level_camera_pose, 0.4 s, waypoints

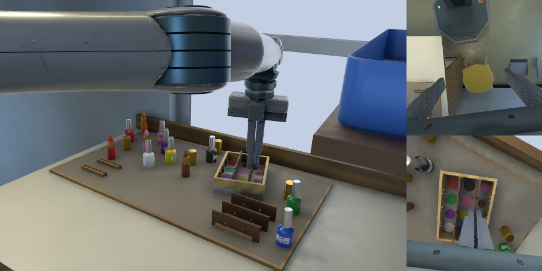R 130 358 746, 0 100 1, 97 0 -25, 2. L -623 94 757, 0 100 0, -93 0 38, 128. Base. Camera 419, 1 36 93, 100 -3 0
R533590436500600501597500475002 L344523439500600500407500538128 B500500500

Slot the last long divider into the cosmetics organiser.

R532592437500600502597500475000
